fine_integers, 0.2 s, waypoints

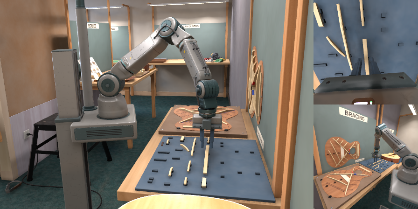R 438 -354 49, 0 0 -100, 95 -31 0, 24. Base. Camera 134 -1399 482, 10 97 -24, 99 -11 -3
43784,-35363,4869,25431,18404,1,2407,0,0,0

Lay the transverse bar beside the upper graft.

43831,-35325,3852,25421,18402,23,2407,0,0,8
